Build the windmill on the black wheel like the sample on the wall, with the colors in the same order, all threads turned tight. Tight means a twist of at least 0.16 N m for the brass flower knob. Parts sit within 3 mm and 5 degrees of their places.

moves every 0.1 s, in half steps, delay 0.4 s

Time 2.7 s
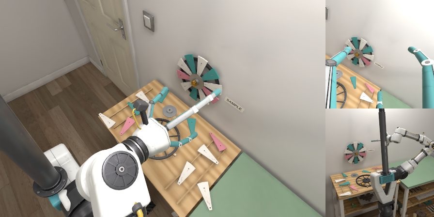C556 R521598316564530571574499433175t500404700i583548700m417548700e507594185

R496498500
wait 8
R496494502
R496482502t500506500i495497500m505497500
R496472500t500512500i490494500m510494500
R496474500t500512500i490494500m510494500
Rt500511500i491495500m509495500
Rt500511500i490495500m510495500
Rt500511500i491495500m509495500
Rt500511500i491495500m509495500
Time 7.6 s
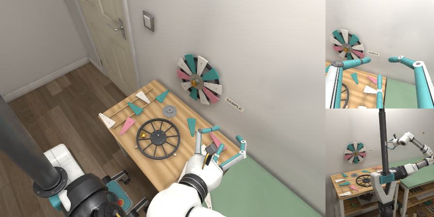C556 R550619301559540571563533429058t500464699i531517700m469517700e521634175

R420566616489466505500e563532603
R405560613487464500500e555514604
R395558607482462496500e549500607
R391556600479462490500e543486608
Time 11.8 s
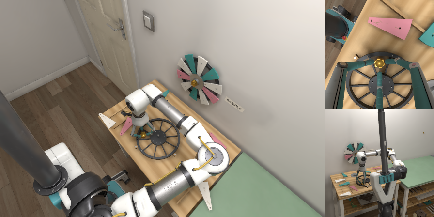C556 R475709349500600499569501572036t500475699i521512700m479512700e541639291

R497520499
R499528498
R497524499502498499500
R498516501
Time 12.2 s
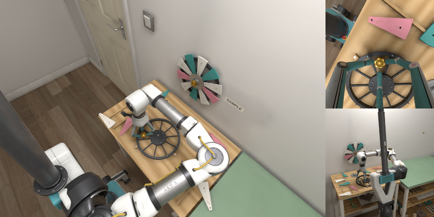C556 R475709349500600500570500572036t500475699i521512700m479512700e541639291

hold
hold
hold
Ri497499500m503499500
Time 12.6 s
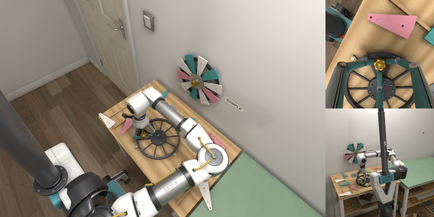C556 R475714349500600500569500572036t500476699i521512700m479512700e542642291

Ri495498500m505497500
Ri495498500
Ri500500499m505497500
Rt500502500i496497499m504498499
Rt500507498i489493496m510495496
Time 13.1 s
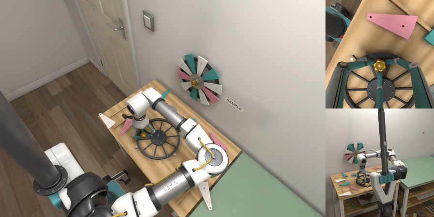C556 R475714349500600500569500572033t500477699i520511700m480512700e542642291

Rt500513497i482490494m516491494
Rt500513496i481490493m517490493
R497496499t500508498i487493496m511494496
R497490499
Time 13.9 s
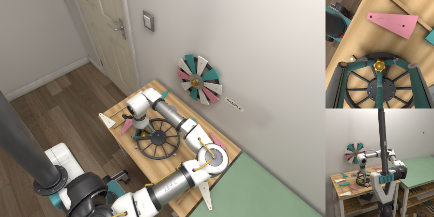C556 R475714349500600500569500572028t500478699i518511699m484509699e542642291

R497486499t500509497i486491495m514493495
Rt500511497i484490495m515492495
Rt500512497i482490494m517491494
hold
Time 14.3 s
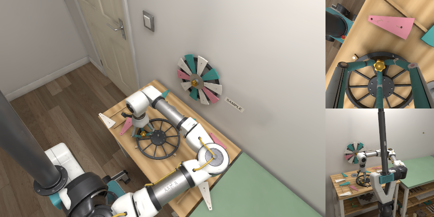C556 R475710349500600500569500572028t500478699i518510699m483509699e542640291

Rm517490494
hold
hold
R498498501
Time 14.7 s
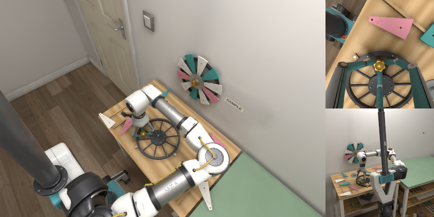C556 R475709349500600500569500572028t500478699i518510699m484509699e542640290

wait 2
R507492483
R520488463
R538484434
R551486410
R561488391e543502368
R569492378498500501500e541504345
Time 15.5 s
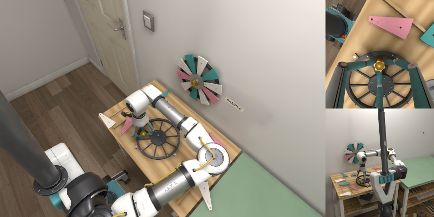C556 R476709349500600500569500572028t500478699i517510699m484509699e542640290

R573494374
R573498374
R570500377
R563502385
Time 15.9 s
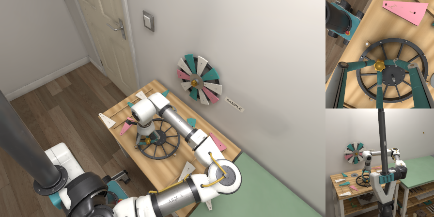C556 R484707335500600501569499572028t500478699i517510699m484509699e549640274

R553506404
R540506428e481512386
R523506457
R510504479
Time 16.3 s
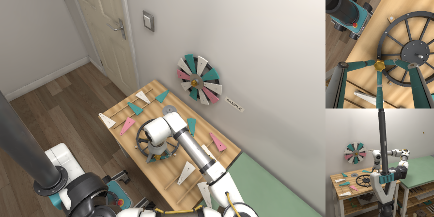C556 R498707313500600501569500572028t500478699i517510699m484509699e553642244

hold
hold
R498498501i483489494m517492494
hold
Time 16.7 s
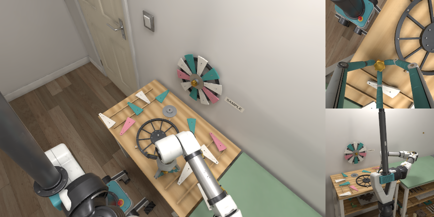C556 R506709299500600500569500572028t500478699i517510699m484509699e551644223

hold
R496510502
R496522502
R496530502
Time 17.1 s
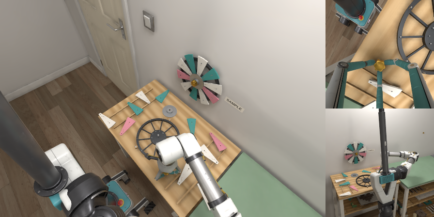C556 R507709298500600500569500572028t500478699i517510699m484509699e550645222

R496526500
hold
hold
R498498501
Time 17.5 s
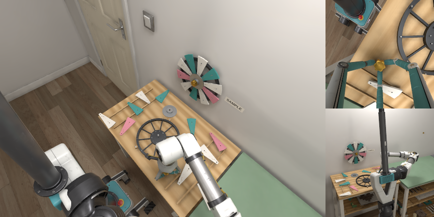C556 R507711298500600500569500572028t500478699i518510699m484510699e550645222

hold
hold
hold
Rt500509497i486493495m512493495
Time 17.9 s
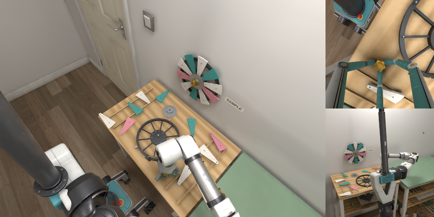C556 R506715298500600500569500572028t500478699i518510699m484510699e551647222

Rt500503499i495498499m504497499
Rt500499500i501500500m499500500
Rt500499500m499501500
Rt500499500i502501500m499501500
Rt500498500i502501500m499502500
Rt500494500i506504500m494504500
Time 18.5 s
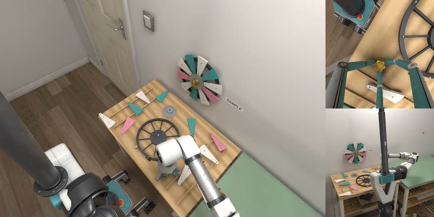C556 R507715298500600500569500572028t500478699i518510699m483509699e551647222

Rt500489501i512507500m489507500
Rm489506500
Ri508505500
hold
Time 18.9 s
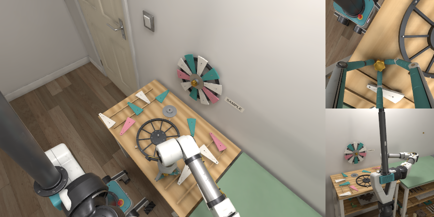C556 R507715298500600500569500572033t500476699i520511699m482511699e550647222

Ri499500500
R497496499
R497488499
R497478499502504499500
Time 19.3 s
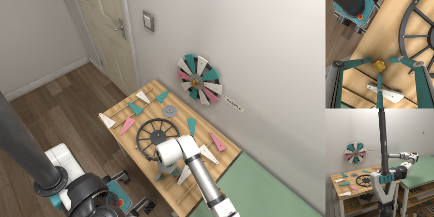C556 R507715298500600500569500572058t500465700i531518699m470518700e551647222

R500476500502516499500
R504478498500532500500
R513484495500556500500
R521484492500576500500e490494467
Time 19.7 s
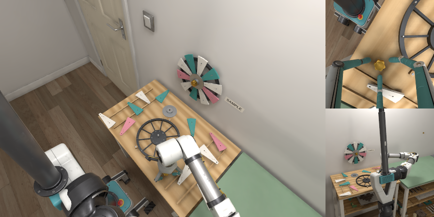C556 R507714298500600500569500572058t500465700i531518699m469518699e550647222

R529486486500592500500e486492458
R532488484500602500500
R535490485500606500500
R538492486499608498500
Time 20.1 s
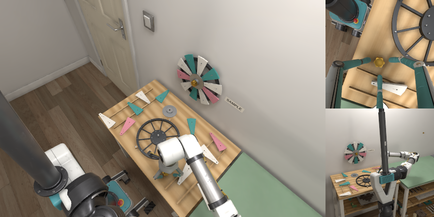C556 R508710297500600500583500555058t500465700i531518699m469518699e550646221

R538492486499606498500
R537494484499608498500
R537494484500608500500e484502463
R535494485500608500500e484496463
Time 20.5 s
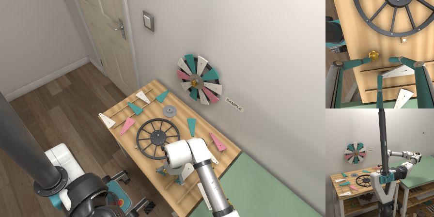C556 R514709295500600500600500497058t500465700i531518699m469518699e548645214

R537494484500606500500
R535494485499606498500
R537496484499608498500
R538496486499608498500
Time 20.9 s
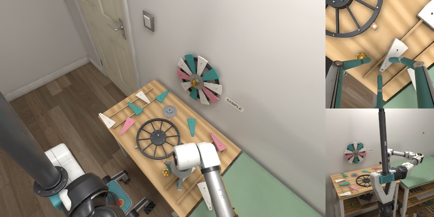C556 R521708292500600500578500437058t500465700i531518699m469518699e546645209

R537496484500608500500
R537496484500608500500
R537498484501608497500
R538498486499608498500
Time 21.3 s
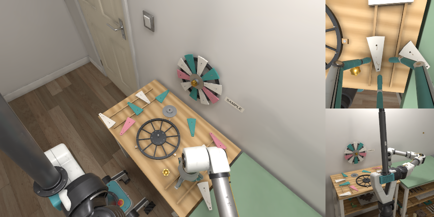C556 R528707289500600500524500403058t500465700i531518699m469518699e544645204

R536498486499606498500
R537498484500606500500e487498479
R537498484499606498500
R537498484499608498500
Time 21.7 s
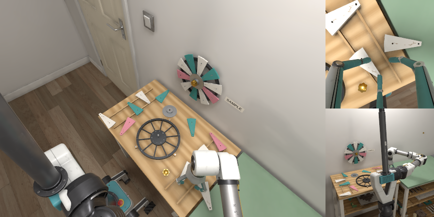C556 R535707287500600500460500408058t500465700i531518699m469518699e542646199

R535500485499608498500
R538502486500608500500
R535502485502602499500
R531502486501594497500
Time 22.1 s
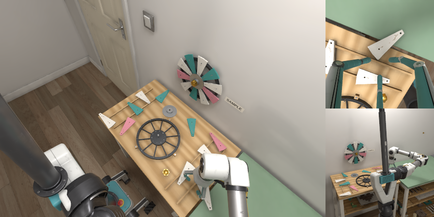C556 R542707284500600500413500451058t500465700i531518699m469518699e540646196

R521504489499578498500
R514504493499558498500
R507504496500534500500
R502500499500516500500
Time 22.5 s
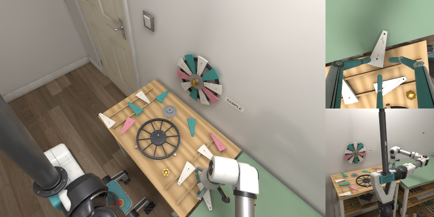C556 R549708281500600500401500512058t500465700i531518699m469518700e539647194

hold
hold
hold
hold
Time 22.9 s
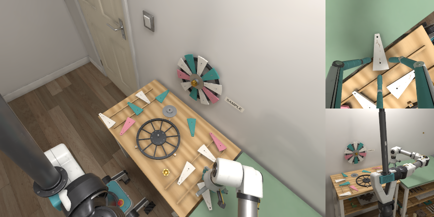C556 R552709280500600500410500544058t500465700i531518699m469518699e538648193

hold
hold
R498496501
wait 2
R496506500
R494516501
R494522501
R496522500
R496518500
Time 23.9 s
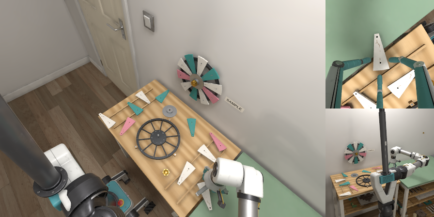C556 R552709280500600500411500545058t500465700i531518699m469518700e538648193

R497514499
R497508499
hold
hold
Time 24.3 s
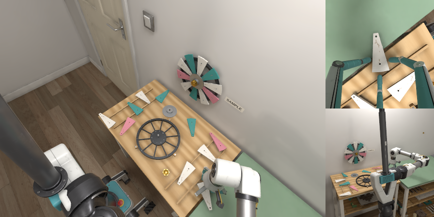C556 R552713280500600500411500545058t500465700i531518699m469518700e538648193

Rt500506500i496497500m505497500
Rt500511500i491494500m509495500
Rt500506499i493496499m507496499
Rt500517495i478487493m522487493
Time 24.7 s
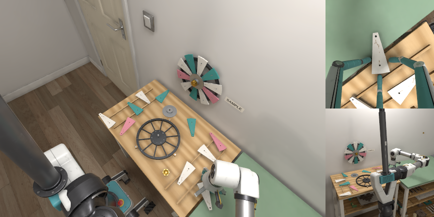C556 R552715280500600500411500545058t500465700i531518699m469518699e538649193

Rt500531488i460477483m539478483
Rt500538485i452472476m547473477
R497502499t500532487i457474479m540477480
R497498499t500533487i456473478m541477479
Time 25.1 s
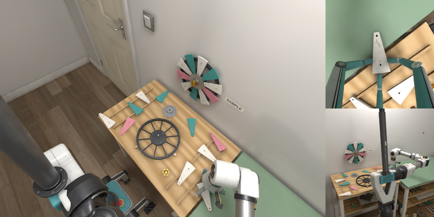C556 R552715280500600500411500545047t500471699i527516699m474515699e538649193

R497494499i455473478m542476479
R498492501
R498488501
R496482502
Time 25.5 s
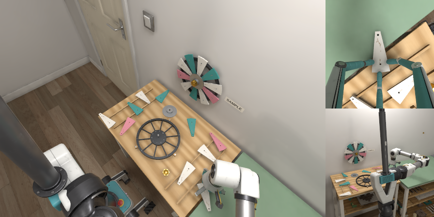C556 R552714280500600500411500545037t500476697i523515698m479511697e538649193

R489476505502494499500
R475472517502484499500
R452470533500472500500e516486523
R426472553500460500500
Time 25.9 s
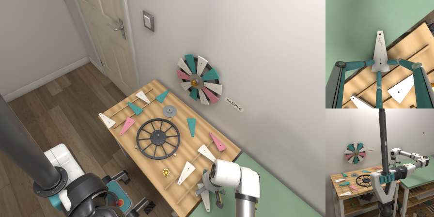C556 R552713280500600500411500545036t500477697i522517698m480509697e538649193

R405478570497448499500
R388482581500440500500
R379486588500436500500
R375488590501434502500e541480618
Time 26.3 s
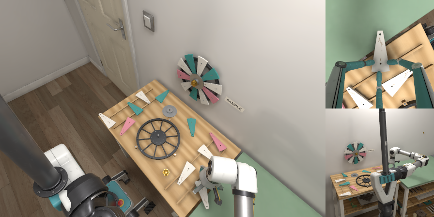C556 R547709284500600500406500535036t500477697i522517698m480509697e539648195

R373490591498434501500e541476630
R375492590500434500500e531476641
R375494590501434502500e522484650
R375496590501434502500e511486656
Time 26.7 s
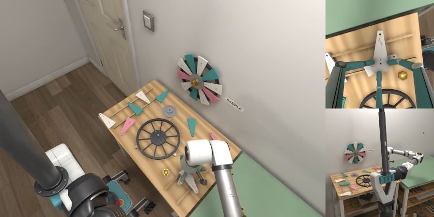C556 R528706297501600500400501500036t500477697i522517698m480509697e546644209

R376496592501434502500e500488661
R376498592501434502500e486488664
R375500590501434502500
R375502590501434502500
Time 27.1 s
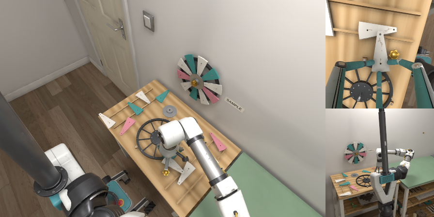C556 R506705313501600499408500461036t500477697i522517698m480509697e552639236

R384502581501440502500
R401504570503448501500
R427506550503462501500
R452506533503474501500
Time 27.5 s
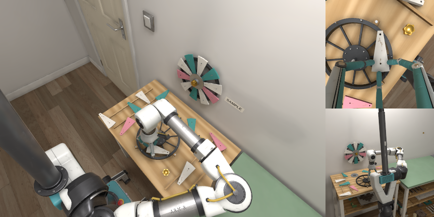C556 R485705329500600499431500428036t500477697i522517698m480509697e550636266

R475504517500486500500
hold
R494500501500498500500
hold
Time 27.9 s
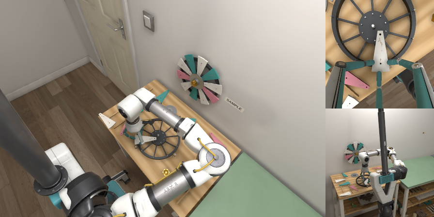C556 R469706341500600500455500411036t500477697i522517698m480509697e542637289

R497498499
hold
R498498501
R495502503499502503500
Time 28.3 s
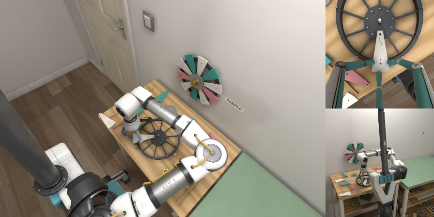C556 R467707342500600500459500409036t500477697i522517698m480509697e540637293

R493502504
R493502504497502504500
R495502503
R495508503
